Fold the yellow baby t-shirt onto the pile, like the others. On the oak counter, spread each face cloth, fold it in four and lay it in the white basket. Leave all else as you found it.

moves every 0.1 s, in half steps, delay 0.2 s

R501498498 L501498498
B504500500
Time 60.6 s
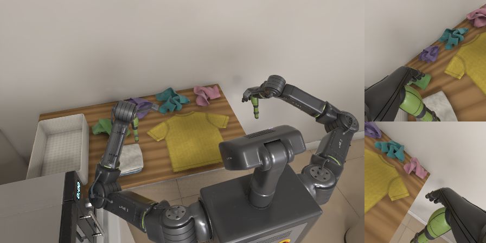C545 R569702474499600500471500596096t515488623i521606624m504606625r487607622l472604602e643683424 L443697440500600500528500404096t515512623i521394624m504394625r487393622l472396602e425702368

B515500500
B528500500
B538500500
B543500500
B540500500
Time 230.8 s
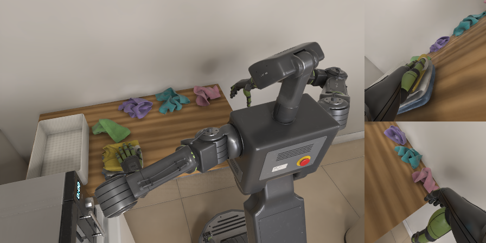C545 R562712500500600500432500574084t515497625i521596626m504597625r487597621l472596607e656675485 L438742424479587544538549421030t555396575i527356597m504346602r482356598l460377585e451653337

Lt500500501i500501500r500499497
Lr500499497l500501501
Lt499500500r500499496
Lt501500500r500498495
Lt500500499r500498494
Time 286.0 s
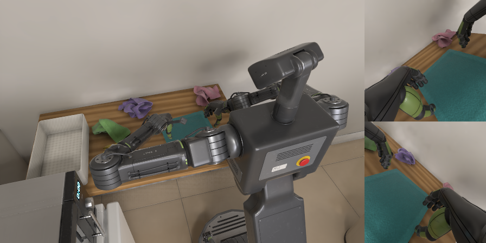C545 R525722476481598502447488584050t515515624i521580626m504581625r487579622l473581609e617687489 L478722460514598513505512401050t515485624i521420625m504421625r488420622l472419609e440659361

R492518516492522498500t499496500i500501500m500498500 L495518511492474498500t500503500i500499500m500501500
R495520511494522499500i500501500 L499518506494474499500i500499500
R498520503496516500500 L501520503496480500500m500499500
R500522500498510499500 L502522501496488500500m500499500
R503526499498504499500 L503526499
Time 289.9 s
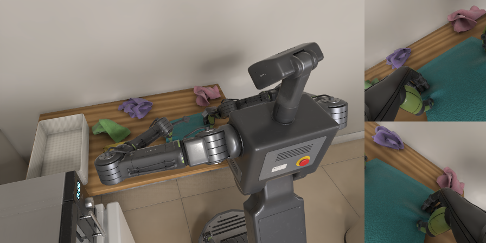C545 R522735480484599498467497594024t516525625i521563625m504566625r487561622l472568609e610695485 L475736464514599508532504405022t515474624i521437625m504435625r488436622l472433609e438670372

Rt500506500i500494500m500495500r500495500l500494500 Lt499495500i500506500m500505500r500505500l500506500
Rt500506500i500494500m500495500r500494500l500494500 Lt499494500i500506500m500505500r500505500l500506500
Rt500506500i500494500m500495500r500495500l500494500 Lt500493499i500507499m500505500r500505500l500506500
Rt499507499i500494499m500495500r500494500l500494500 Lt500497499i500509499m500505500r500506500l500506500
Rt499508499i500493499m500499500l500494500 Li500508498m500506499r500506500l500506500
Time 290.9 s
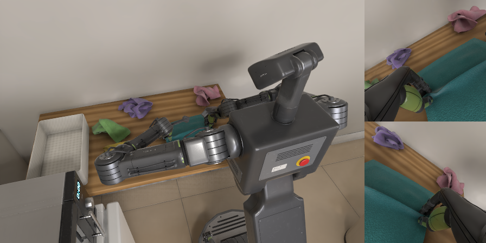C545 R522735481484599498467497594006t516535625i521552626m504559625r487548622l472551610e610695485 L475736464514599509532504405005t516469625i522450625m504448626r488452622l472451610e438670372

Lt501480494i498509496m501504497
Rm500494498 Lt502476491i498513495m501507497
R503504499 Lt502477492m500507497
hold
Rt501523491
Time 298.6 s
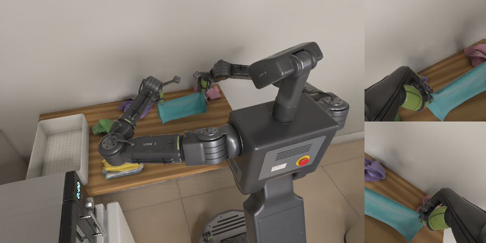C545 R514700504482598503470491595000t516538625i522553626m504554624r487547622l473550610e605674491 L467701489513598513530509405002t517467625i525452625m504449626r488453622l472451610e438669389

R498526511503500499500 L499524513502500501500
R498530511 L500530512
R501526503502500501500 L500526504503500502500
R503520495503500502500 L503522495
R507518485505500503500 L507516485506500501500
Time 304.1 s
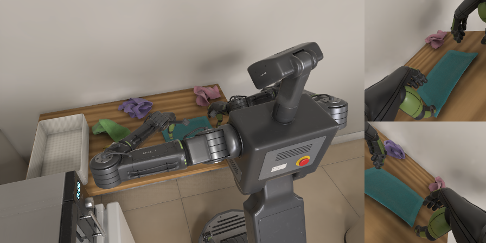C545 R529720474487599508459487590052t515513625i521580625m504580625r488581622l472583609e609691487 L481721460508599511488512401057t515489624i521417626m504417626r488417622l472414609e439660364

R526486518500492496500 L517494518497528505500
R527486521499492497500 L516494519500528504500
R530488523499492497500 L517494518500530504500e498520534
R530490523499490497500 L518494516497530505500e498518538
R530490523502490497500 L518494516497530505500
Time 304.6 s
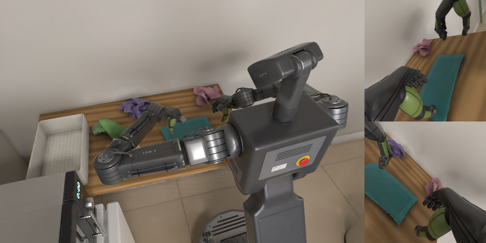C545 R535716479490599507452489587052t515513625i521580625m504580625r488581622l472583609e618687489 L485720465506600507461509408057t515489624i521417626m504417626r488417622l472414609e438668371

R531490526502492497500 L517496515498530503500
R529488525499492497500 L518496513498530503500
R528490524499492497500 L517496510498530503500
R528490524500492496500 L517496510500530504500
R528490524500492496500 L515500509500530504500
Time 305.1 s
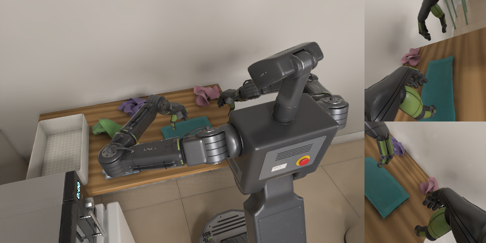C545 R543714486492599507444490582052t515513625i521580625m504580625r488581622l472583609e631683490 L489719469504600503436505424057t515489624i521417626m504417626r488417622l472414609e438673382

R525490525499492497500e534480498 L515502509499528502500
R522490525500492500500 L516502508499528502500
R522490525500494500500 L516502508499530502500
R522492525500494500500 L516502508499530502500
R519492526500492500500 L516504508499530502500
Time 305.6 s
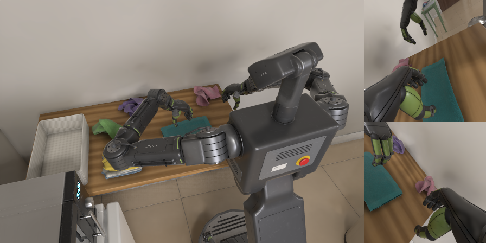C545 R549712494494600507437491578052t515513625i521580625m504580625r488581622l472583609e641679489 L493719472502600502417502445057t515489624i521417626m504417626r488417622l472414609e440678391

R518492528500492500500 L516506505499530502500
R517492527500494500500 L516506505499528502500
R512494515 L511502502499516502500
hold
hold
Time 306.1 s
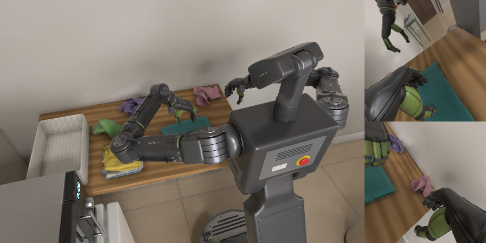C545 R554710501494600506433492574052t515513625i521580625m504580625r488581622l472583609e649677487 L496721474501600500405501468057t515489624i521417626m504417626r488417622l472414609e442682401

hold
hold
hold
L505512503
L507528507
L509534505
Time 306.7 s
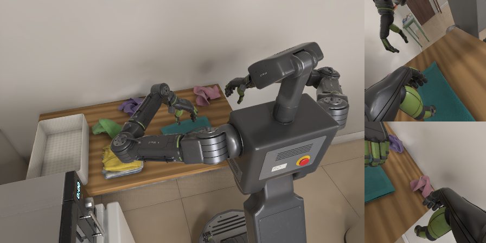C545 R554710501494600506433492574052t515513625i521580625m504580625r488581622l472583609e650676487 L496721474500600500405500470057t515489624i521417626m504417626r488417622l472414609e443682402

L507534504
L503534502
L502532501
L502518501
hold
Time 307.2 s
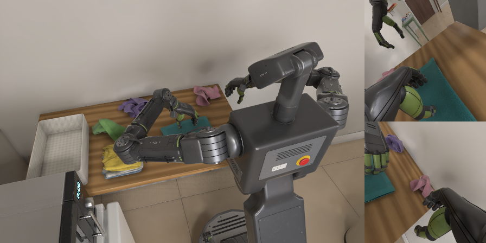C545 R554710501494600506433492574052t515513625i521580625m504580625r488581622l472583609e650676487 L498731476500600500405500469057t515489624i521417626m504417626r488417622l472414609e444686403

L501500498
hold
hold
hold
L501496498
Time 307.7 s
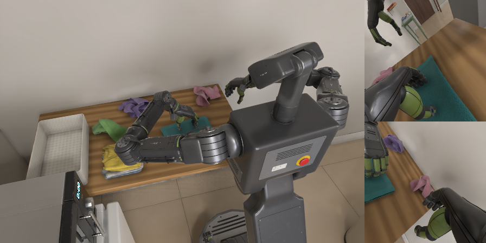C545 R554710501494600506433492574052t515513625i521580625m504580625r488581622l472583609e650676487 L498733476500600500405500469057t515489624i521417626m504417626r488417622l472414609e445687403

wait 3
L501502498
L501506498
L502508497
L501506498
L501502498
hold
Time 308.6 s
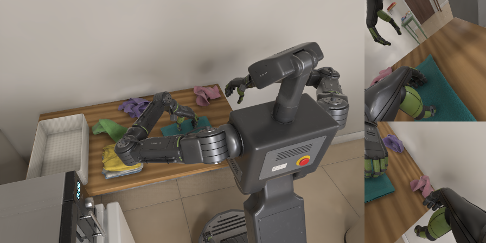C545 R554710501494600506433492574052t515513625i521580625m504580625r488581622l472583609e650676487 L498734476500600500405500469057t515489624i521417626m504417626r488417622l472414609e445688403

hold
L501500498i500501500
L501502498
hold
hold
Lt500495500i500505500m500505500r500505500l500505500
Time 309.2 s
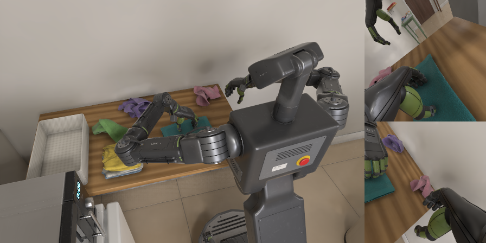C545 R554710501494600506433492574052t515513625i521580625m504580625r488581622l472583609e650676487 L498735476500600500405500469057t515489624i521417626m504417625r488417622l472414609e445688402

hold
L501502498i500505500m500505500r500505500l500504500
Lt500496500i500505500m500505500r500505500l500504500
Lt500496500i500505500m500505500r500505500l500504500
Lt500496500i500506500m500505500r500505500l500504500
Lt500495500i500506500m500505500r500506500l500504500
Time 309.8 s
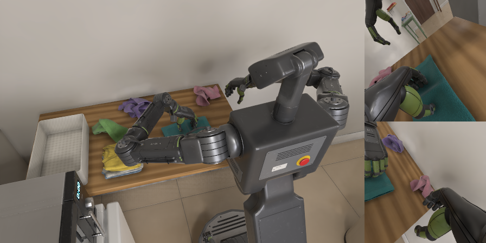C545 R554710501494600506433492574052t515513625i521580625m504580625r488581622l472583609e650676487 L498735476500600500405501469047t515485625i521423626m504423625r488424622l472421609e445688402

Lt500495500i500506500m500505500r500506500l500504500
Lt500495500i500506500m500505500r500506500l500505500
Lt500495500i500506500m500505500r500506500l500505500
Lt500494500i500507500m500505500r500506500l500505500
Lt500494500i500507500m500505500r500506500l500505500
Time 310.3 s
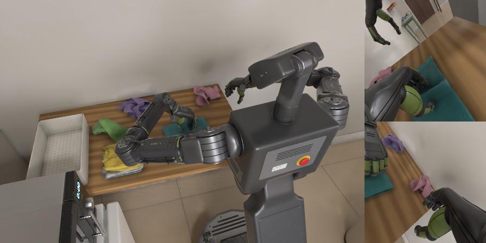C545 R554710501494600506433492574052t515513625i521580625m504580625r488581622l472583609e650676487 L498735476500600500405501469035t515480625i521431626m504430625r488433622l472428609e445688402

Lt500494500i500507500m500505500r500506500l500506500
Lt500493500i500508500m500505500r500506500l501506500
Lt500493499i500508499m500505500r500506500l501506500
Lt500492499i500509499m500505500r500506500l500506500
Lt500493499i500509499m500505500r500506499l500506500
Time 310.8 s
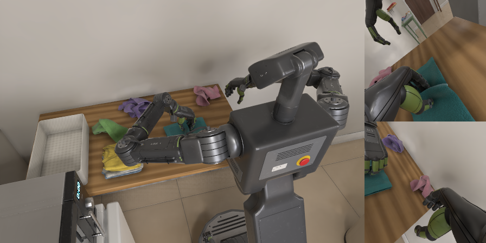C545 R554710501494600506433492574052t515513625i521580625m504580625r488581622l472583609e650676487 L498735476500600500405500469021t515474625i521439626m504437625r488442622l472436609e445688403

Lt500494500i500508499m500505500r500506499l500506500
Lt500493500i500508498m500505500r500506500l500506500
Lt500498500i499504499m500506500l500506500
Lt500498499i499503499m500506500l500505500
Lm500507499
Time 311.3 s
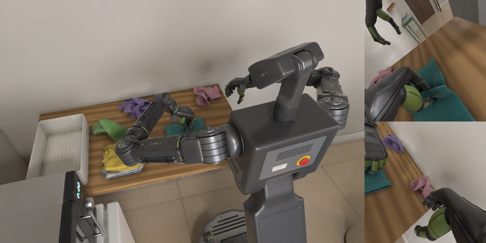C545 R554710501494600506433492574052t515513625i521580625m504580625r488581622l472583609e650676487 L498735476500600500405500469009t515469626i522447626m504444626r487451622l472447610e445688403

Lm500507499
Lt501489497i500505498m500502498
Lt501481495i499509497m500503497
Lt502474492i499512495m501505496
Lt502474492i499513495
hold
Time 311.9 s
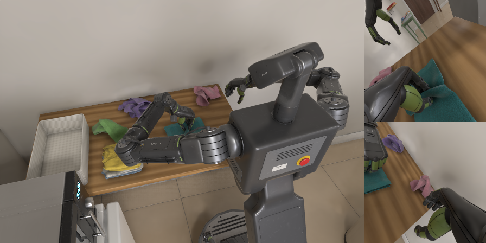C545 R554710501494600506433492574052t515513625i521580625m504580625r488581622l472583609e650676487 L498735476500600500405500470006t515469625i521448626m504448626r487452622l472451610e445688403

hold
Lt502475491i497514494m500507497
hold
hold
hold
hold
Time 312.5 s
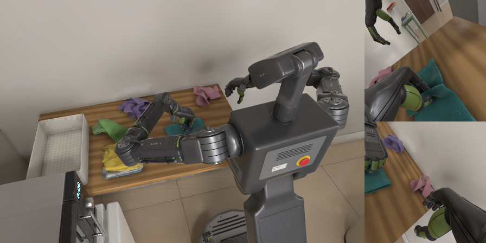C545 R554710501494600506433492574052t515513625i521580625m504580625r488581622l472583609e650676487 L497735476500600500405500469004t514468625i519448626m504448626r487452622l472451610e445688402

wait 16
L503490499e498492503
L506478499e497488505
L506472499e497488505
L503470499
L501468498
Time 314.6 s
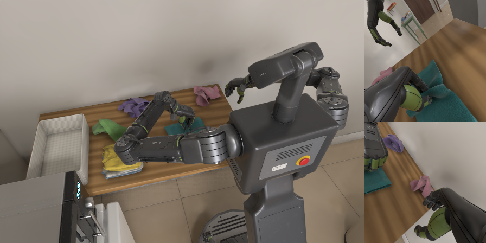C545 R554710501494600506433492574052t515513625i521580625m504580625r488581622l472583609e650676487 L498733476500600500405500470004t514467625i518448626m504448626r487452622l472451610e445686403

L501468498
L503470499
L503472499
L501470498
L501468498
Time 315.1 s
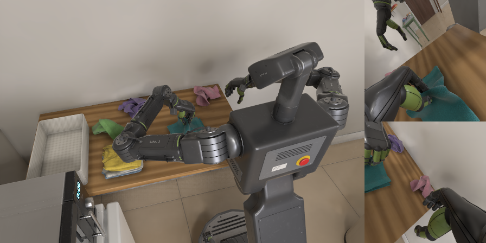C545 R554710501494600506433492574052t515513625i521580625m504580625r488581622l472583609e650676487 L498725476500600500405500469004t514467625i518448626m504448626r487452622l472451610e444684404

R501498498 L504470498
L502474497
L501482498
hold
hold
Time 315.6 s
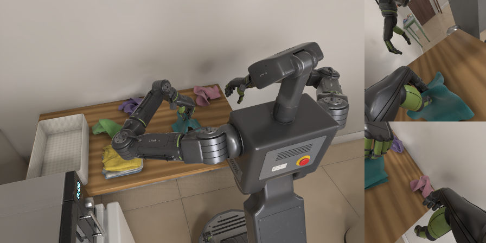C545 R554710501494600506433492574052t515513625i521580625m504580625r488581622l472583609e650676487 L498718476500600500405500469004t514467625i518448626m504448626r487453622l472451610e443681404

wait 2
L503484499
L503470499
L501466498
L501466498
L501466498
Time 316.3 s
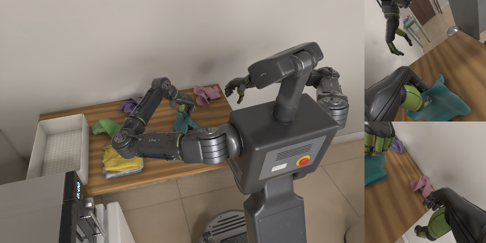C545 R554710501494600506433492574052t515513625i521580625m504580625r488581622l472583609e650676487 L498715476500600500405500469004t514467625i518448626m504448626r487453622l472451610e443680405

L503466499
L504468498
L502470497
L501480498
L501492498
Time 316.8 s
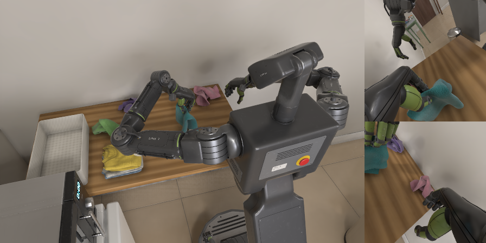C545 R554710501494600506433492574052t515513625i521580625m504580625r488581622l472583609e650676487 L498706476500600500405500470004t514467625i518448626m504448626r487453622l472451610e443677407

hold
hold
hold
hold
hold
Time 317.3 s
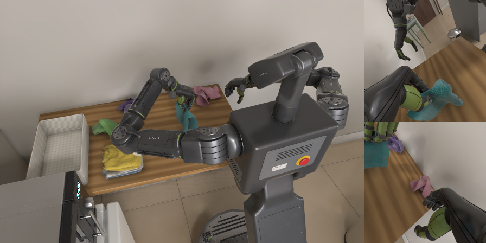C545 R554710501494600506433492574052t515513625i521580625m504580625r488581622l472583609e650676487 L498704476500600500405500470004t514467625i518448626m504448626r487453622l472451610e443677407

hold
hold
hold
hold
hold
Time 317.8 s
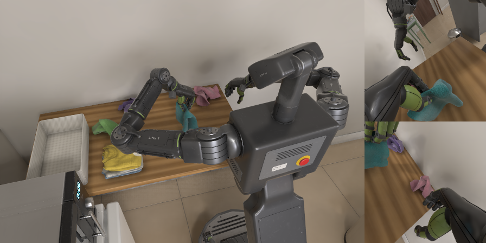C545 R554710501494600506433492574052t515513625i521580625m504580625r488581622l472583609e650676487 L498704476500600500405500470004t514467625i518448626m504448626r487453622l472451610e443677407

hold
hold
hold
hold
hold
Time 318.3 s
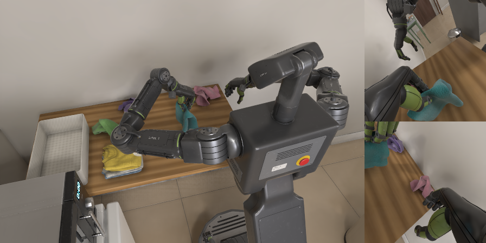C545 R554710501494600506433492574052t515513625i521580625m504580625r488581622l472583609e650676487 L498704476500600500405500470004t514467625i518448626m504448626r487453622l472451610e443677407

hold
hold
hold
L497510498501500498500
L491522495501500494500
L488526493502500492500
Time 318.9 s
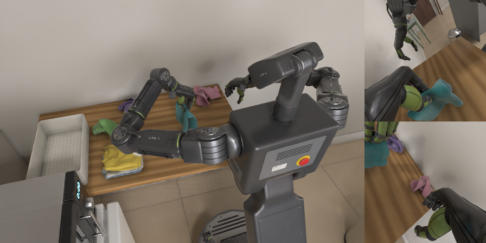C545 R554710501494600506433492574052t515513625i521580625m504580625r488581622l472583609e650676487 L498704476500600500405500470004t514467625i518448626m504448626r487453622l472451610e443677407

L485524493502500492500
L484522492501500494500
L484520492503500495500
L482518491503500495500
L479516492502500492500
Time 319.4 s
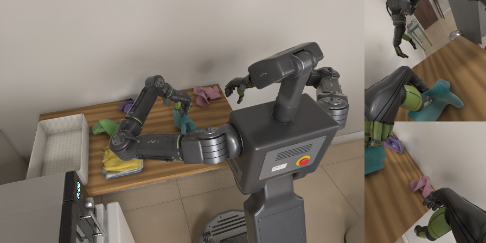C545 R554710501494600506433492574052t515513625i521580625m504580625r488581622l472583609e650676487 L494711475507600502405507470004t514467625i518448626m504448626r487453622l472451610e442679401

L477516491502500492500
L476516490501500494500
L477514491501500494500
L477516491501500494500
L478516489502500492500e497496482
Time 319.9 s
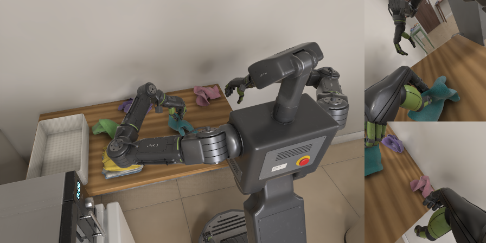C545 R554710501494600506433492574052t515513625i521580625m504580625r488581622l472583609e650676487 L489715474513599504406513470004t514467625i518448626m504448626r487453622l472451610e441681395

L478516489502500492500
L477518491502500492500
L479518492502500492500
L482518491502500492500
L480518490504500490500
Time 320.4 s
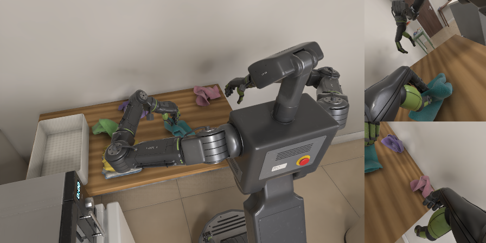C545 R554710501494600506433492574052t515513625i521580625m504580625r488581622l472583609e650676487 L482721471520598506407520470004t514467625i518448626m504448626r487453622l472451610e440681390

L479518492505500491500
L479518492504500493500
L480518490502500492500
L480518490501500491500
L479516492502500492500
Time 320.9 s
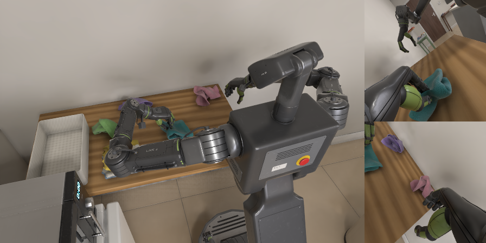C545 R554710501494600506433492574052t515513625i521580625m504580625r488581622l472583609e650676487 L476726470528596509409529471004t514467625i518448626m504448626r487453622l472451610e441682387

L479516492504500490500
L477516491504500490500
L479516492502500492500
L489508495
L498502496
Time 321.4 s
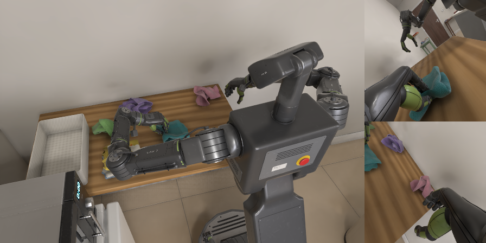C545 R554710501494600506433492574052t515513625i521580625m504580625r488581622l472583609e650676487 L470731468536592512412538472004t514466625i518447626m504448626r487453622l472451610e441685386

hold
L502500497500500500500
hold
R501496498t500494500i500506500m500506500r500506500l500506500 L503496499499500502500
R496490495497506505500t500482500i500518500m500518500r500518500l500513498 L509484501498500508500
R491482492493512512500t500480500m500519501r500519500l500514496 L515472502496500514500
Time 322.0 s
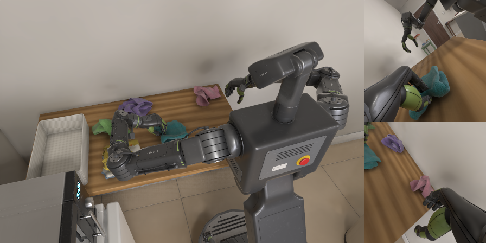C545 R554710501494600506433492574052t515513625i521580625m504580625r488581622l472583609e650676487 L468733467539591513413541472004t514466625i518447626m504448626r487452622l472451610e442686386

R488478488492514514500i500510500m500513500r500513500 L518466504495500516500
R488478488492514514500i500506500l500506497 L518462504495500516500
R488480488492514514500 L518464504496500514500
R488480488492516514500 L517464503496500514500
R486480489492516514500 L517464503493498512500
